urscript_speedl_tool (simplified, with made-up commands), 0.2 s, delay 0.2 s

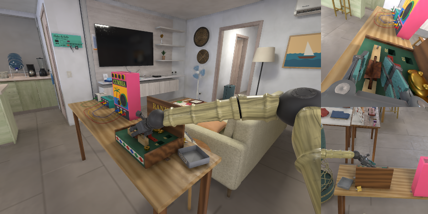R -136 380 750, -53 57 63, 76 0 65, 42. Base. Camera 431, 0 30 95, 100 0 0

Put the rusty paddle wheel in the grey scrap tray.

speedl(in_tool([0.017, -0.001, -0.009, 0.00, 0.00, 0.00]), a=5)
rq_move(187)
set_base([0.000, 0.000, 0.00])
